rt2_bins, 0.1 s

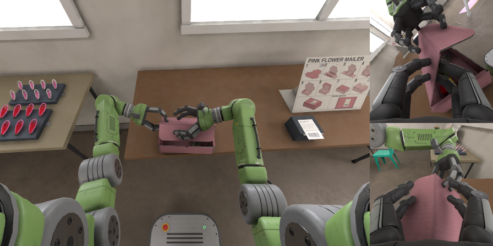R 478 27 957, 0 93 -38, 100 3 6, 70, tips 18 -43 147, 18 43 146, -18 43 146, -18 -43 147. L 524 86 914, -11 -94 -33, -69 32 -65, 1, tips 19 10 144, 18 -7 142, -18 -7 143, -18 9 143. Base. Head 0 55. Camera 105 0 1504, 57 0 -82, 0 -100 0

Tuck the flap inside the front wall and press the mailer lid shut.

0 126 128 123 129 118 127 127 128 131 128 128 123 128 128 123 128 128 132 128 126 128 126 129 122 128 255 128 128 128 128 128 128 128 128 128 128 128 127 128 128 128 128 128
